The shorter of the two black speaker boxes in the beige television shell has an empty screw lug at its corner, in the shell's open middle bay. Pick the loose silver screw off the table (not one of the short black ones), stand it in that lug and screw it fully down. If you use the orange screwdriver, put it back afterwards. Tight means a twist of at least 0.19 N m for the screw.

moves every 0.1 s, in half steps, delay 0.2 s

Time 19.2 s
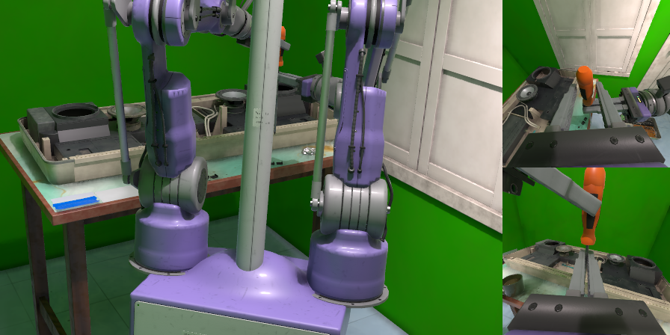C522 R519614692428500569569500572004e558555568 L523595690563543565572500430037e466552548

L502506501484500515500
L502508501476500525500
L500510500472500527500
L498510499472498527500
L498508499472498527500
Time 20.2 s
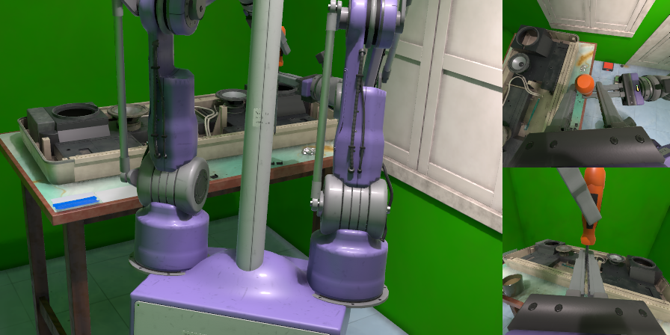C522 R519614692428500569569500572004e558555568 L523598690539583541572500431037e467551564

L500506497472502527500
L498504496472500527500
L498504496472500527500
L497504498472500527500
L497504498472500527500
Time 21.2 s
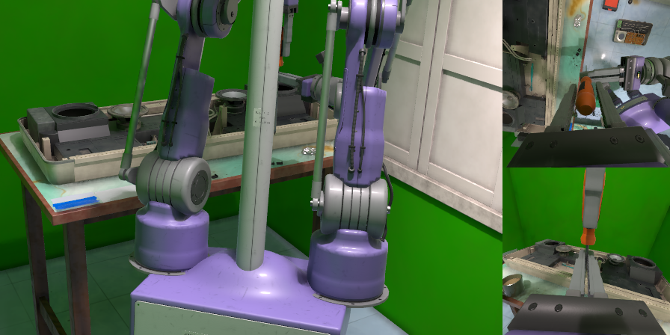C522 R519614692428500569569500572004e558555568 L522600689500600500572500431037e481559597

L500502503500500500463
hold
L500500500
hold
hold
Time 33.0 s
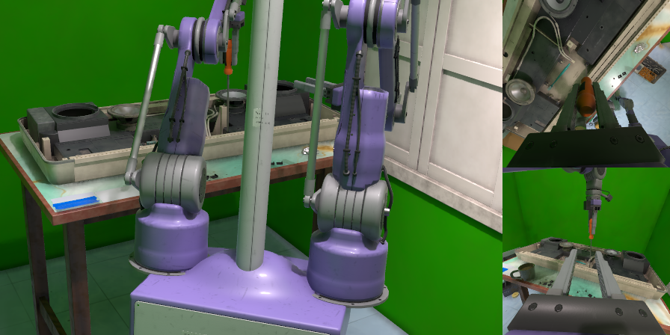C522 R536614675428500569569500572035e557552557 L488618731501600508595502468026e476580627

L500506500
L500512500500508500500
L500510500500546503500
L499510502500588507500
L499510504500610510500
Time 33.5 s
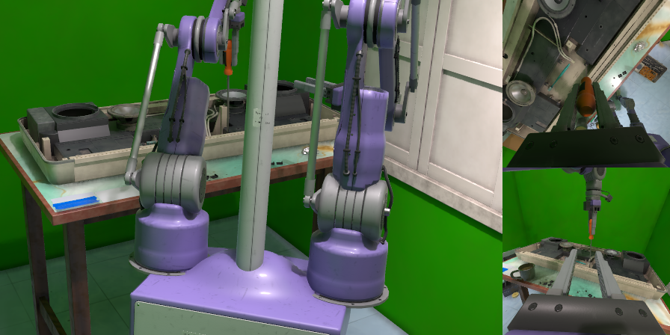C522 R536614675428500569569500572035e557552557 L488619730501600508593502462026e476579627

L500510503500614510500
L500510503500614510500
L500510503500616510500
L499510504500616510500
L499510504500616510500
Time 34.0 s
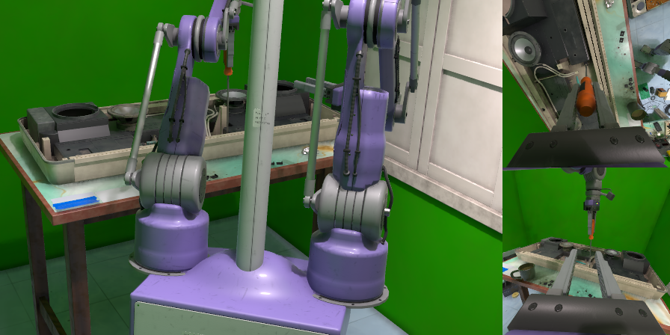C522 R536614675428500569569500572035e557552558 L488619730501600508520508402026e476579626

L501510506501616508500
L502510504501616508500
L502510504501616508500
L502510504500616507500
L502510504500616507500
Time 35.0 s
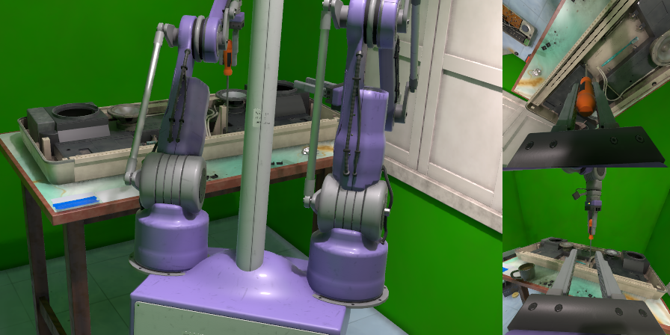C522 R536614675428500569569500572035e557552557 L488619730500600509405498531026e476579626

L500510503498616509500
L503510502498616509500
L502510501498616509500
L502510501498616509500
L500510503498616509500
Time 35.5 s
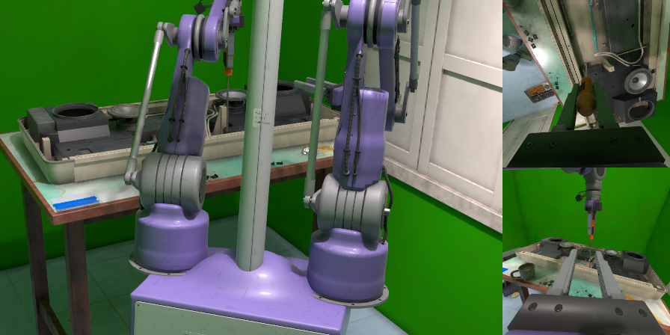C522 R536614675428500569569500572035e557552557 L488619730500600509479491597026e476578626

L500510503498616509500
L500510503498616509500
L502510501498616509500
L502510501498614509500
L500510503498608509500
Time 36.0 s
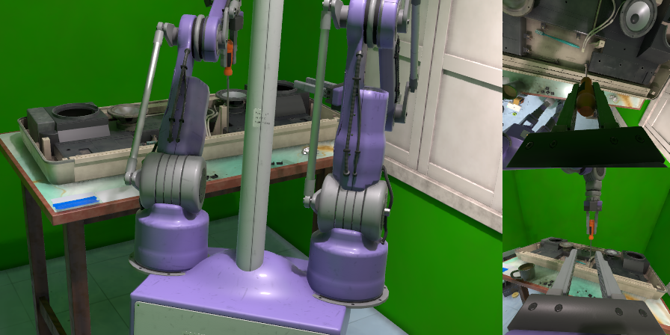C522 R536614675428500569569500572035e557552557 L488619730501600509574493567026e476578626

L499510502498570506500
hold
L499510502497506500500
hold
hold
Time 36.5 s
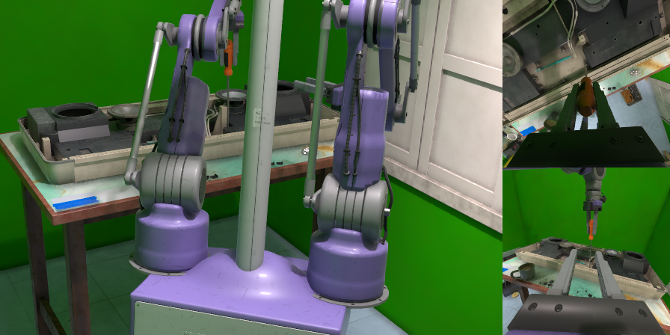C522 R536614675428500569569500572035e557552557 L488619730501600509599498512026e476578626

hold
L500502503
L500496503497494500500
L502496501498456496500
L501496498500412493500
L500498497499392492500
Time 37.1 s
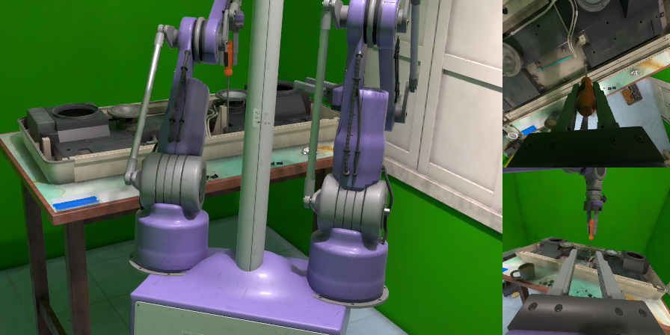C522 R536614675428500569569500572035e557552557 L488619731501600508599498514026e476580628

L498500499499388492500
L499500502499388492500
L500500500499388492500
L501500498499386492500
L501500498499386492500
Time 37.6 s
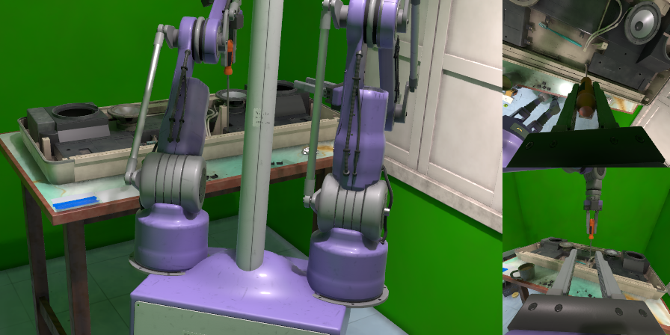C522 R536614675428500569569500572035e557552557 L488618731501600508548493587026e476580627

L500500500499388492500
L500500500499388492500
L500500500499388492500
L500500500500386490500
L500500500498386489500
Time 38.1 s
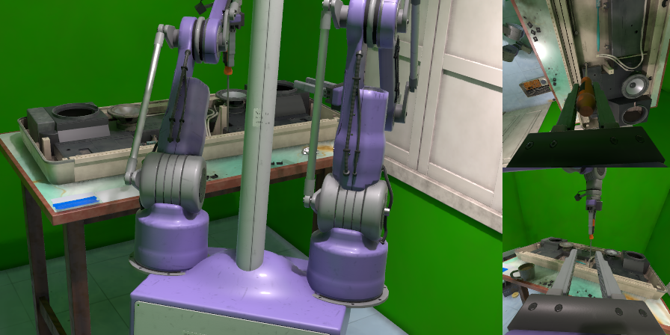C522 R536614675428500569569500572035e557552557 L488618731501600508449494586026e476579627

L500500500497388490500
L500500500499388492500
L500500500499386492500
L500498500499386492500
L500500500499388492500
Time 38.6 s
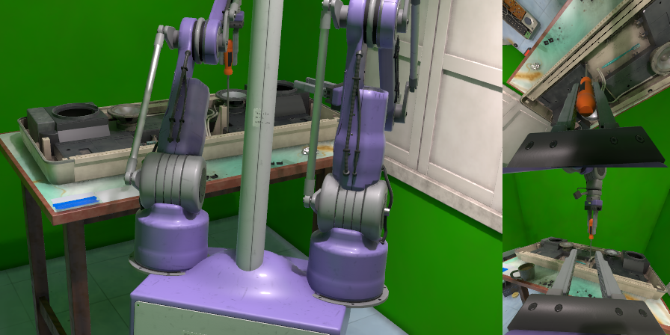C522 R536614675428500569569500572035e557552557 L488619731501600508400501499026e476580627

L500500500499388492500
L500500500500388490500
L500500500500386490500
L500500500499386492500
L500500500499388492500
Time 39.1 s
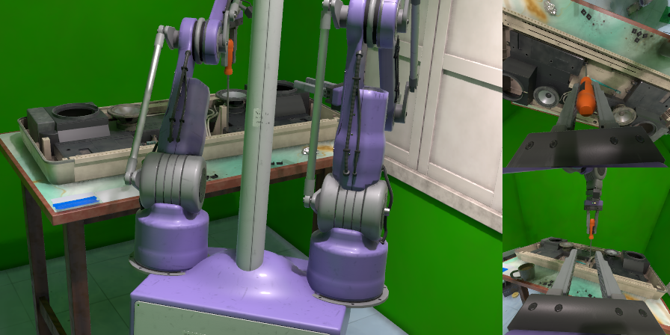C522 R536614675428500569569500572035e557552557 L488618731501600508450507413026e476580627

L500500500499388492500
L500498500499388492500
L500498500499386492500
L500500500500386490500
L500500500499394492500
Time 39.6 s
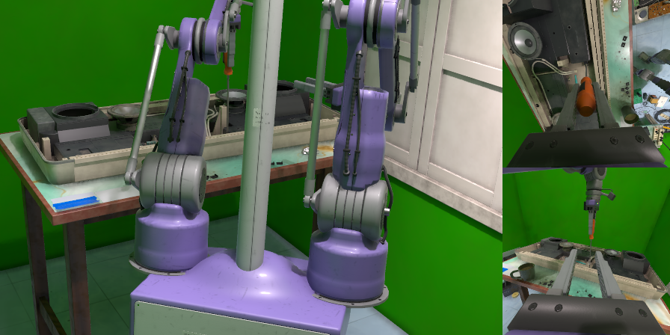C522 R536614675428500569569500572035e557552557 L488618731501600507550506414026e476580628

L498500499499434494500
L500500500501476498500
hold
L501498498500500500500
L500500500
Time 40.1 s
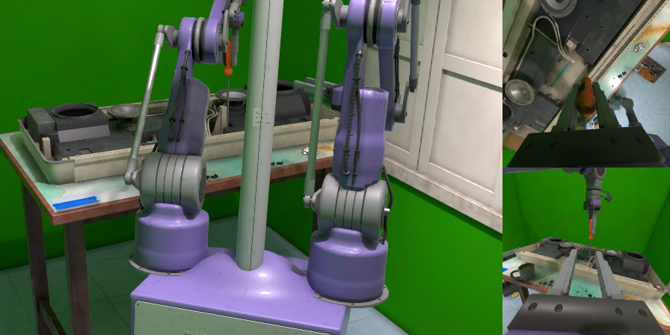C522 R536614675428500569569500572035e557552557 L488619731501600508595501468026e476580627

L500506500
L500512500500508500500
L500510500499546504500
L500510503500588507500
L500510503498610509500
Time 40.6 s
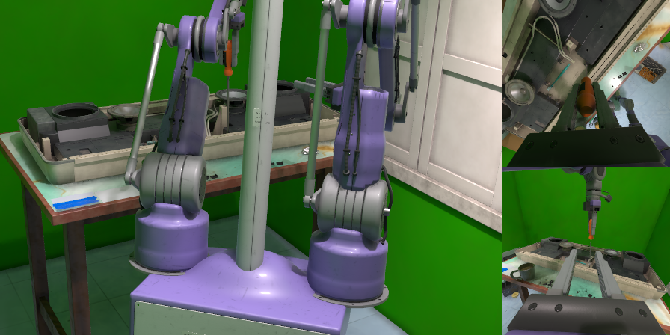C522 R536614675428500569569500572035e557552557 L488619730501600508594502466026e476578626

L500510503500614510500
L500510503500616510500
L500510503500616510500
L499510504500616510500
L499510504500616510500
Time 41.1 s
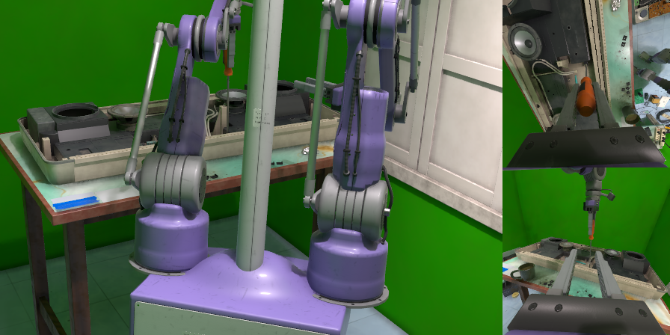C522 R536614675428500569569500572035e557552558 L488619730501600508530508405026e476578626

L500510503501616508500
L500510503501616508500
L502510504498616509500
L502510504498616509500
L500510503500616507500
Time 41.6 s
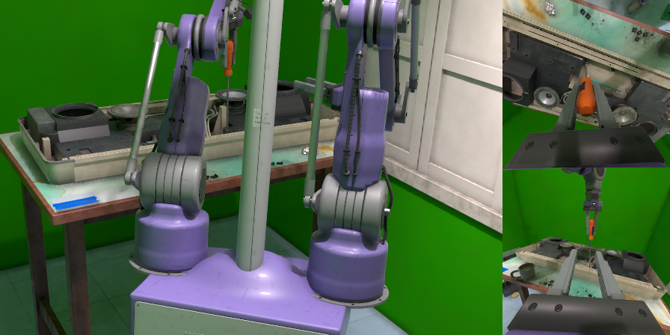C522 R536614675428500569569500572035e557552557 L488619730501600508432507427026e476578626

L500510503500616507500
L502510504500616507500
L503510502498616509500
L503510502500614507500
L502510501500614507500
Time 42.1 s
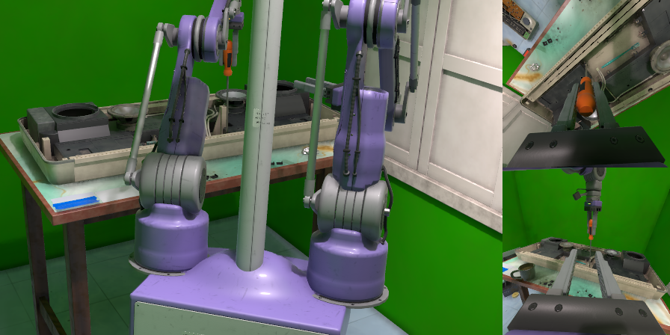C522 R536614675428500569569500572035e557552557 L488619730500600508402499521026e476579626

L500510503500616507500
L500510503498616509500
L503510502498616509500
L502510501498616509500
L502510501498616509500
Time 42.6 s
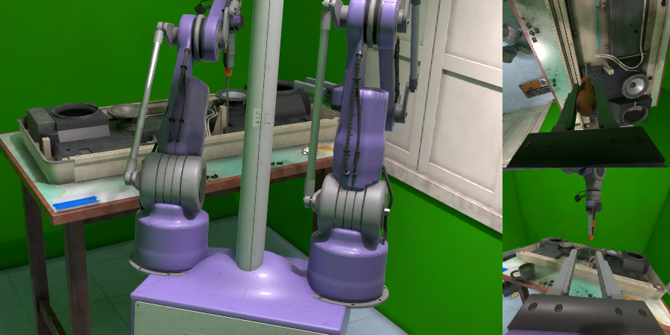C522 R536614675428500569569500572035e557552557 L488619730501600509469492595026e476578626

L500510503498616509500
L500510503498616509500
L500510503498616509500
L499510502498616509500
L499510502498608509500
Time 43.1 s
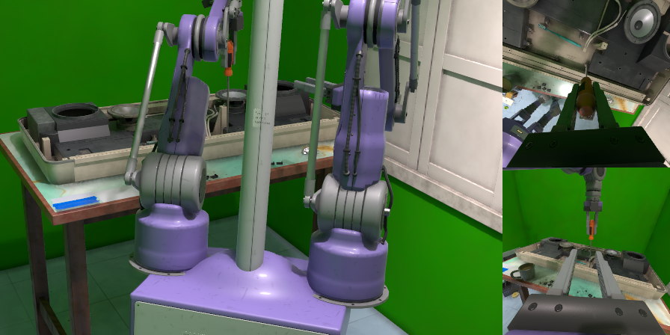C522 R536614675428500569569500572035e557552557 L488619730501600509566493574026e476578626

L500510503498570506500
hold
hold
hold
L500502500
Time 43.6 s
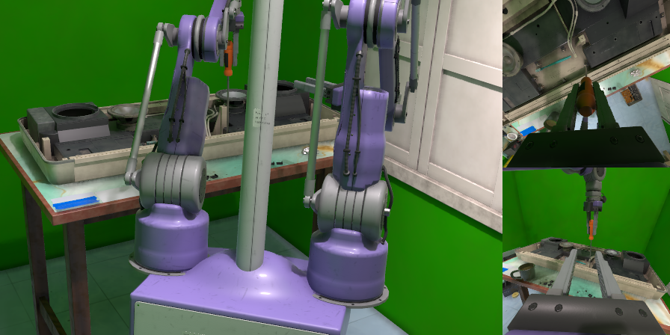C522 R536614675428500569569500572035e557552557 L488619730501600509599498512026e476578626

L500496500498494499500
L500496500498456496500
L500496500498414493500
L500498500499392492500
L500500500499388492500
L500500500499388492500
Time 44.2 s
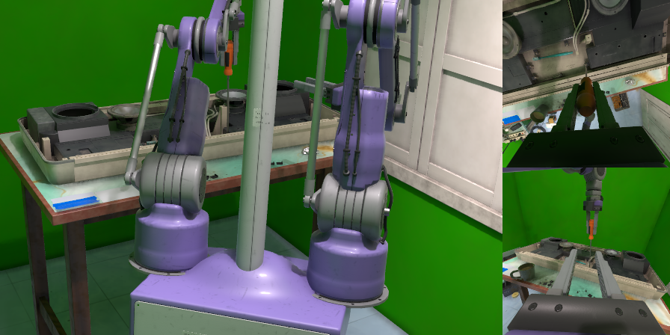C522 R536614675428500569569500572035e557552557 L488619731501600507590496543026e476580627

L500500500499388492500
L500500500499386492500
L500500500499386492500
L500500500499388492500
L500500500499388492500
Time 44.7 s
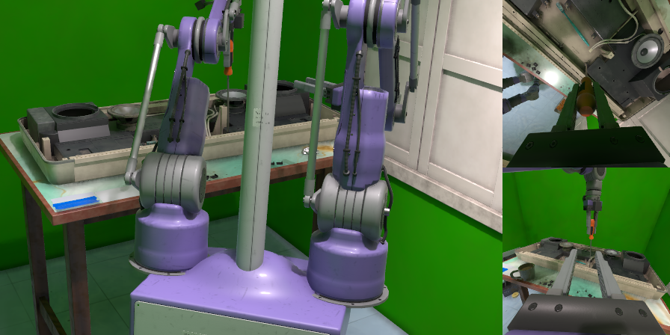C522 R536614675428500569569500572035e557552557 L488619731501600508509492599026e476579627

L500500500499386492500
L500500500499386492500
L501500498499388492500
L501500498500388490500
L500500500500386490500
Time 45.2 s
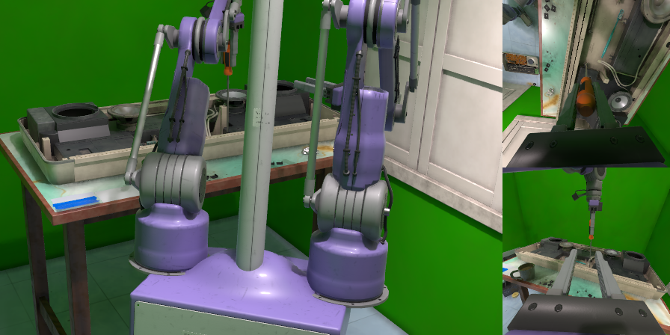C522 R536614675428500569569500572035e557552557 L488619731501600508418496557026e476580627

L500498500497386490500
L500500500497388490500
L500500500499388492500
L498500499499388492500
L500500500499386492500
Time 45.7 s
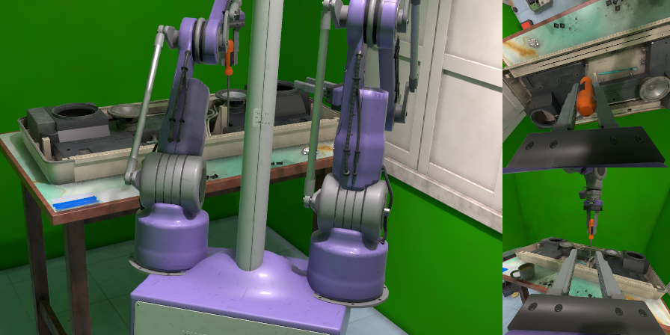C522 R536614675428500569569500572035e557552557 L488619731501600507409504459026e476580628

L500500500499386492500
L500500500499388492500
L500498500500388490500
L500498500500386490500
L500500500499386492500
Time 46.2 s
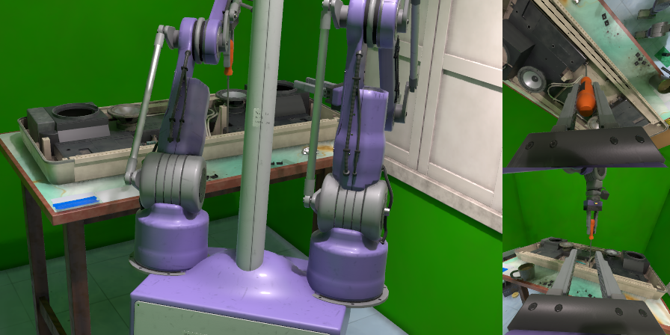C522 R536614675428500569569500572035e557552557 L488619731501600507490507401026e476580628

L500500500499388492500
L500500500499388492500
L500500500499394492500
L500500500499434494500
L500500500500476500500
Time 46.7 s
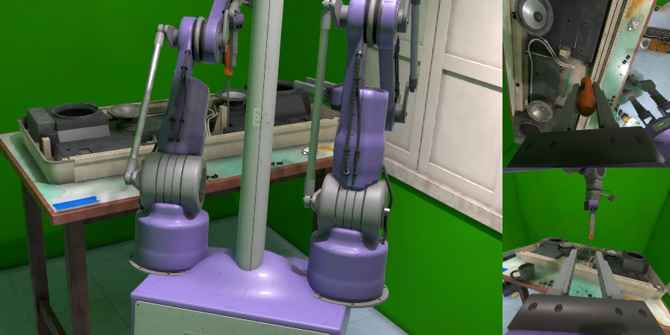C522 R536614675428500569569500572035e557552557 L488619731501600508581503441026e476579627

L500500500500496500500
hold
L500498500500500500500
hold
L500500500
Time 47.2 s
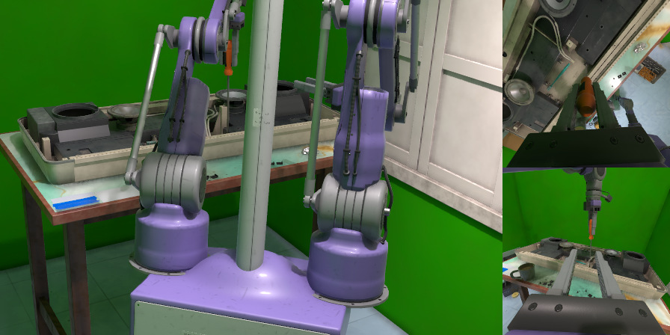C522 R536614675428500569569500572035e557552557 L488619731501600508595501468026e476580627

hold
L498506499
L500512500500508500500
L500510500500546503500
L500510503500588507500
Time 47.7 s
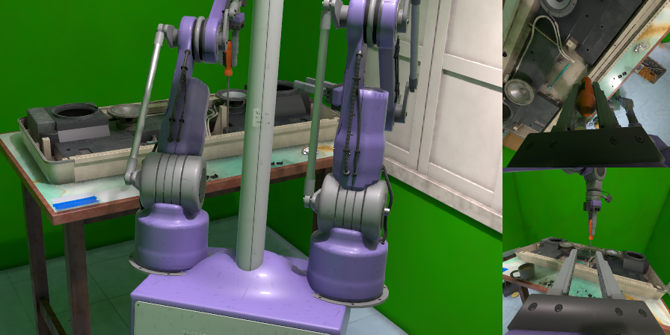C522 R536614675428500569569500572035e557552557 L488619730501600508594502467026e476579627

L500510503500610510500
L500510503500614510500
L500510503500616510500
L500510503500616510500
L500510503498616509500
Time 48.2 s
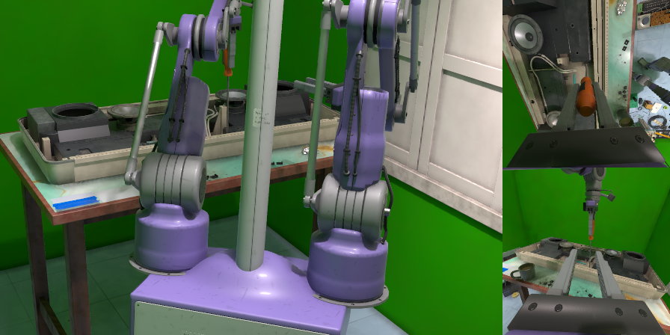C522 R536614675428500569569500572035e557552558 L488619730501600508540507409026e476578626

L502510504498616509500
L500510503498616509500
L500510503500614507500
L500510503500614507500
L502510504498616509500
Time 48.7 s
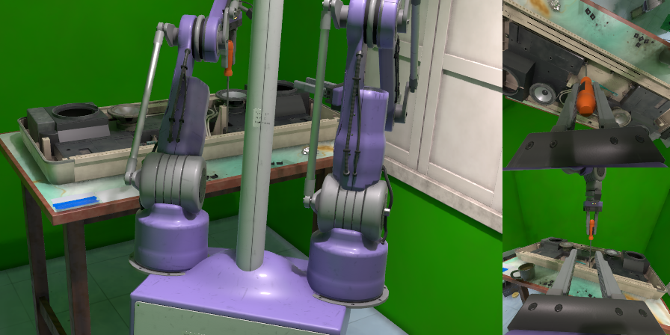C522 R536614675428500569569500572035e557552557 L488619730500600508440507420026e476578626

L503510502498616509500
L502510501500616507500
L502510501500616507500
L500510503498616509500
L502510504498616509500
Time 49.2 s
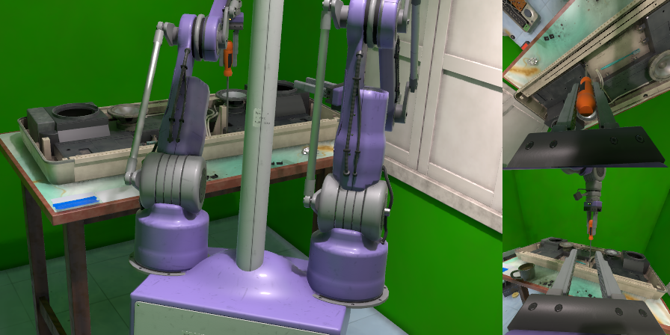C522 R536614675428500569569500572035e557552557 L488619730500600509401500511026e476578626

L500508503498616509500
L502508501498616509500
L502510501498616509500
L502510501498616509500
L502508501498614509500
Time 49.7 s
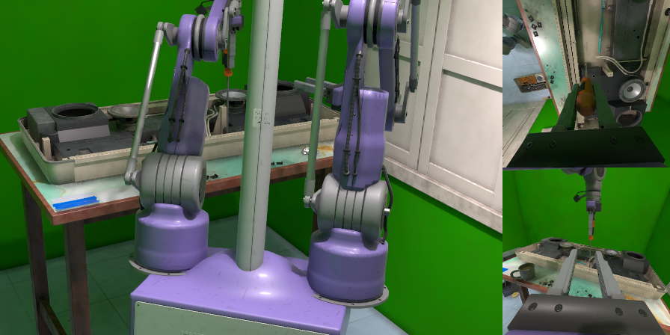C522 R536614675428500569569500572035e557552557 L488620730501600509460492591026e476578626

L500510503498614509500
L499510502498616509500
L499510502498616509500
L502510501498616509500
L502510501498616509500
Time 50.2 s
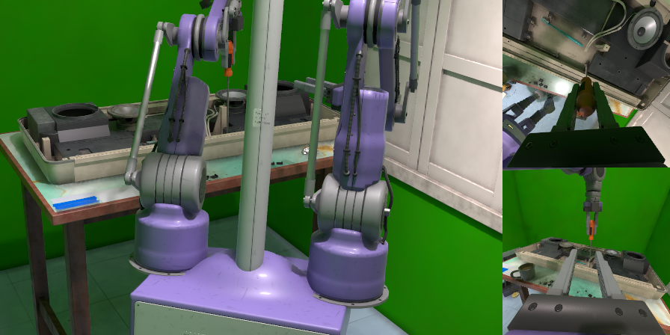C522 R536614675428500569569500572035e557552557 L488620730501600509558492581026e476578626

L500510503498608509500
L500510503498570506500
hold
hold
hold
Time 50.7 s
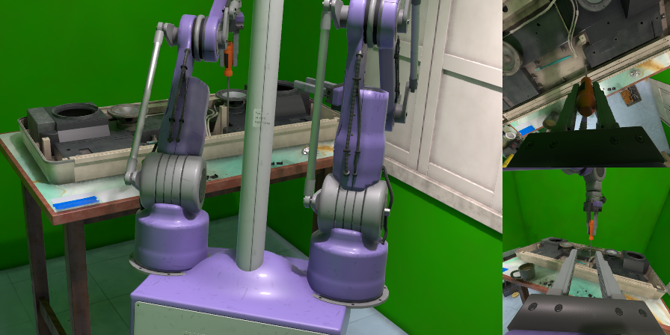C522 R536614675428500569569500572035e557552557 L488620730501600508599498513026e476578626

L499502502
L499496502498494499500
L500496500498456496500
L501496498498414493500
L501498498499392492500
L500500500499388492500
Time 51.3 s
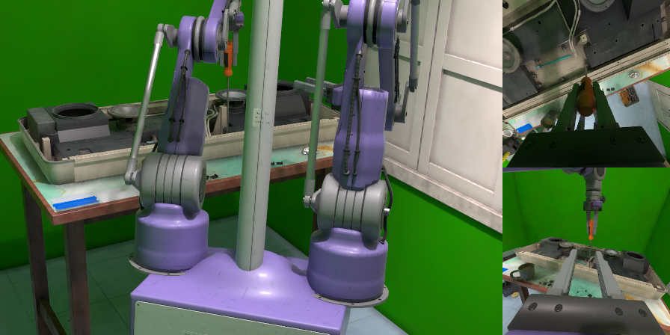C522 R536614675428500569569500572035e557552557 L488619731501600508597497525026e476579627

L500500500499386492500
L500500500499386492500
L500500500499388492500
L500500500499388492500
L500500500499388492500
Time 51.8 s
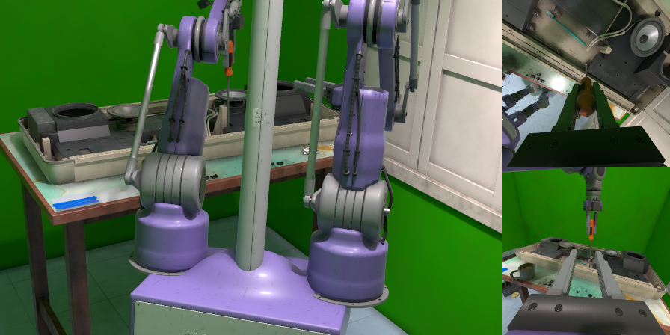C522 R536614675428500569569500572035e557552557 L488619731501600508529492595026e476579627

L500500500499386492500
L500500500499386492500
L500500500499388492500
L500500500499388492500
L500498500499388492500
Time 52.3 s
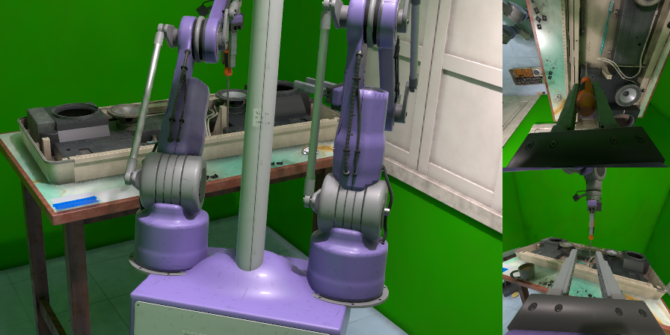C522 R536614675428500569569500572035e557552557 L488619731501600508432495573026e476579627

L500498500500386490500
L501500498500386490500
L500500500497388490500
L500500500497388490500
L500500500499386492500
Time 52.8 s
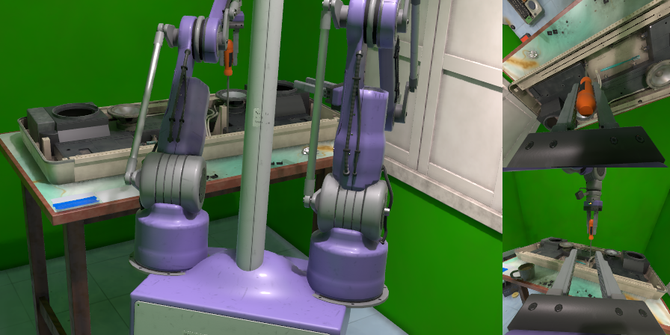C522 R536614675428500569569500572035e557552557 L488619731501600508402503478026e476579626

L500500500499386492500
L500500500499388492500
L500500500499388492500
L500500500499388492500
L500500500500386490500
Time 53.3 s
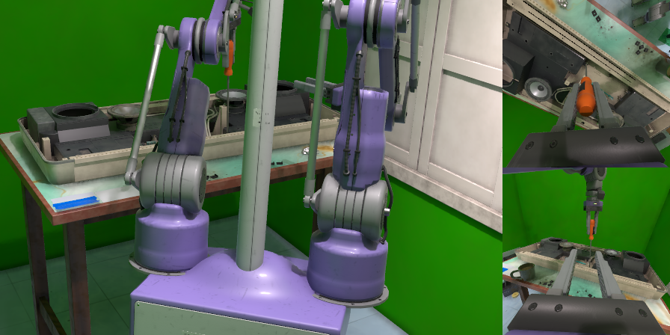C522 R536614675428500569569500572035e557552557 L488619731501600507470507405026e476580628

L500500500500386493500
L500500500499388492500
L500498500499388492500
L498498499499394492500
L500500500499432494500
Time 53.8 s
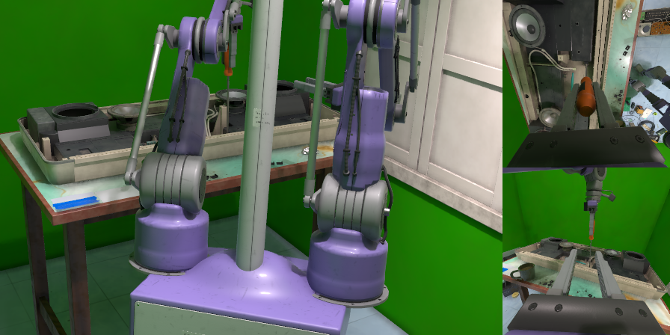C522 R536614675428500569569500572035e557552557 L488619731501600508567505426026e476580627

L500500500
hold
hold
L500506500
L501512498502508501500
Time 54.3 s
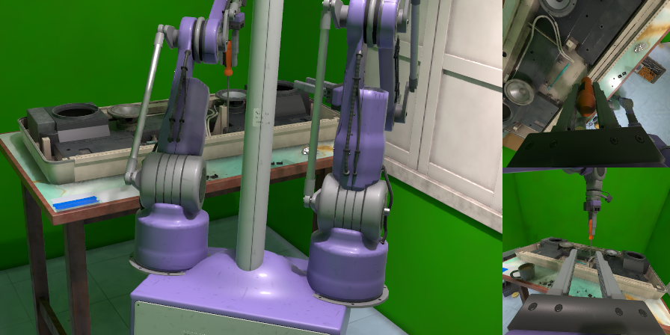C522 R536614675428500569569500572035e557552557 L488619731501600507595501468026e476580627

L500510500502546504500
L500510503500588507500
L499510504498610509500
L500510503500614510500
L500510503500616510500
